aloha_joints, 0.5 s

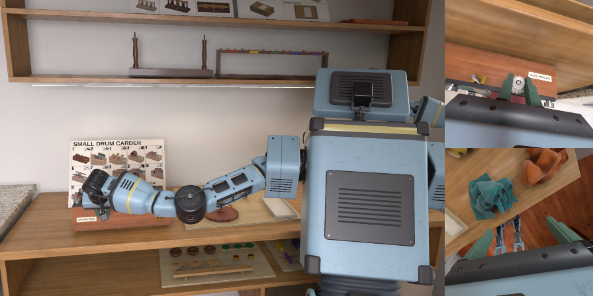R joints 138 49 -85 120 -64 102 -106, 381 -204 280, 0 0 -100, 0 -100 0, 110. L joints 146 131 -81 53 88 -83 -63, 19 874 95, 61 23 -76, -34 94 1, 23. Torso joints 434. Base. Camera -1175 292 654, 96 12 -24, 13 -99 2
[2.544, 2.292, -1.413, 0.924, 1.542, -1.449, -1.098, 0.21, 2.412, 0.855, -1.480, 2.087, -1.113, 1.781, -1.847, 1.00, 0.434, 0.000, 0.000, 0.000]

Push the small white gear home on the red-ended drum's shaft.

[2.555, 2.270, -1.430, 0.914, 1.538, -1.435, -1.088, 0.01, 2.412, 0.855, -1.480, 2.087, -1.113, 1.781, -1.847, 1.00, 0.434, 0.000, 0.000, 0.000]
